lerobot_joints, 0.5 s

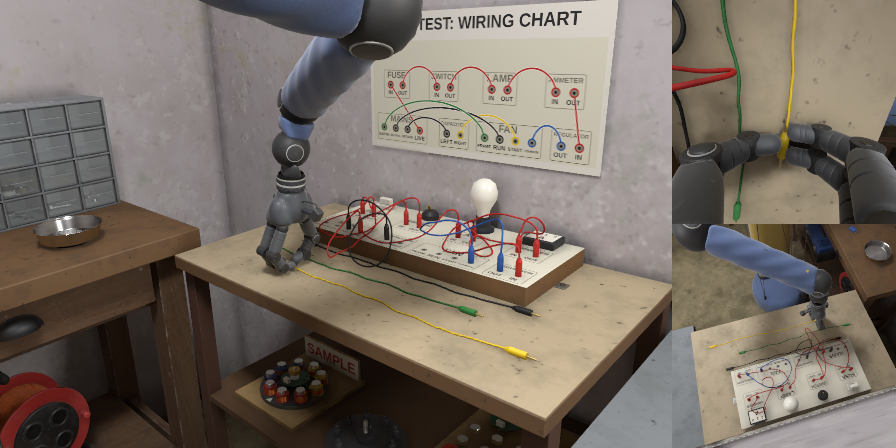R joints 72 29 -100 85 -64 -12 -29, 775 -100 6, 2 11 -99, -99 12 0, 5, tips 0 -15 158, 15 13 159, -15 12 160. Torso joints 920. Base. Camera -93 -909 496, 75 58 -32, 60 -80 -4
{"j1.pos": 71.6, "j2.pos": 28.8, "j3.pos": -100.4, "j4.pos": 85.0, "j5.pos": -63.5, "j6.pos": -11.8, "j7.pos": -29.2, "grip.pos": 3, "thumb_x.pos": 0.0, "thumb_y.pos": -14.5, "thumb_z.pos": 157.8, "index_x.pos": 15.2, "index_y.pos": 12.6, "index_z.pos": 159.2, "middle_x.pos": -15.2, "middle_y.pos": 12.5, "middle_z.pos": 159.8, "t1.pos": 920.0, "forward.pos": 0.0, "left.pos": 0.0, "turn_left.pos": 0.0}

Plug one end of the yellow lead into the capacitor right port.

{"j1.pos": 75.1, "j2.pos": 33.7, "j3.pos": -97.0, "j4.pos": 90.8, "j5.pos": -64.1, "j6.pos": -5.9, "j7.pos": -30.6, "grip.pos": 0, "thumb_x.pos": 0.0, "thumb_y.pos": -10.4, "thumb_z.pos": 155.8, "index_x.pos": 15.2, "index_y.pos": 9.2, "index_z.pos": 158.3, "middle_x.pos": -15.2, "middle_y.pos": 8.5, "middle_z.pos": 157.9, "t1.pos": 919.6, "forward.pos": 0.0, "left.pos": -0.2, "turn_left.pos": -0.1}
